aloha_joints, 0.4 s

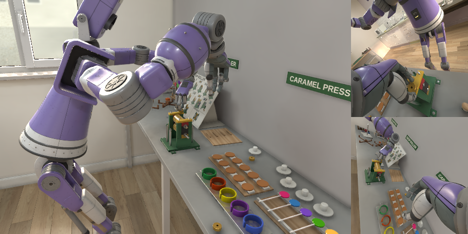R joints 85 82 -33 106 105 -85 -14, 422 -349 394, 1 0 -100, 76 64 0, 37, tips 15 21 124, 23 73 125, 6 73 125, -10 40 66. L joints 111 30 -102 68 131 -86 -103, 494 114 184, 0 1 -100, 70 71 1, 28, tips 15 -25 124, 25 -68 126, 6 -68 125, -10 -43 56. Torso joints 472. Base. Camera 29 -1044 592, 33 88 -35, 94 -35 1
[1.936, 0.523, -1.788, 1.179, 2.291, -1.493, -1.794, 0.29, 0.015, -0.025, 0.124, 0.025, -0.068, 0.126, 0.006, -0.068, 0.125, -0.010, -0.043, 0.056, 1.489, 1.428, -0.576, 1.847, 1.835, -1.490, -0.247, 0.39, 0.015, 0.021, 0.124, 0.023, 0.073, 0.125, 0.006, 0.073, 0.125, -0.010, 0.040, 0.066, 0.472, 0.000, 0.000, 0.000]

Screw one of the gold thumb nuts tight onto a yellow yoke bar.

[2.059, 0.823, -1.924, 1.666, 2.125, -0.814, -0.867, 0.35, 0.015, -0.023, 0.124, 0.024, -0.071, 0.126, 0.006, -0.071, 0.126, -0.010, -0.039, 0.064, 1.491, 1.426, -0.574, 1.846, 1.834, -1.493, -0.246, 0.39, 0.015, 0.021, 0.124, 0.023, 0.073, 0.125, 0.006, 0.074, 0.125, -0.010, 0.040, 0.066, 0.471, 0.000, 0.000, 0.000]
